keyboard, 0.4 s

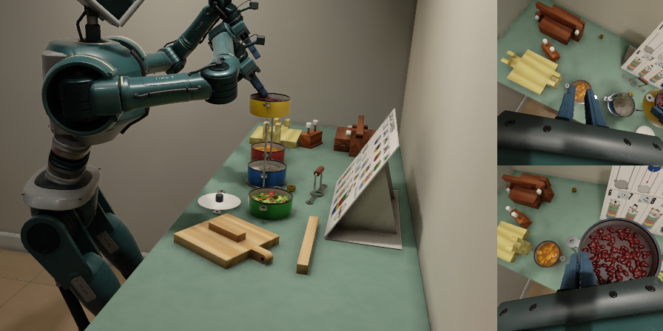R 55 314 1602, 60 78 20, 33 0 -94, 4. L 35 233 1822, 59 80 3, 5 0 -100, 17. Base. Camera 590, 1 32 95, 100 -4 0

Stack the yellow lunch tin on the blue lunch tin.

R> d3 f30 w11 x4
